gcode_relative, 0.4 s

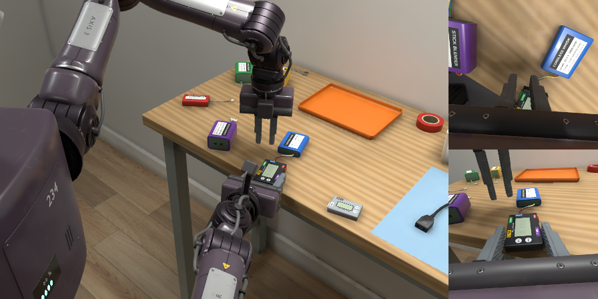R 420 385 15, 31 93 -20, 95 -31 0, 53. L 411 476 50, 0 0 -100, 100 -5 0, 19. Camera 424 -413 668, -10 80 -59, 99 11 -2

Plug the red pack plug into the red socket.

T1 G91 G1 X0.0 Y0.0 Z0.0 A-0.1 B0.0 C0.0 S37.4
T2 G91 G1 X-69.1 Y75.0 Z17.7 A0.1 B0.0 C31.8 S55.6
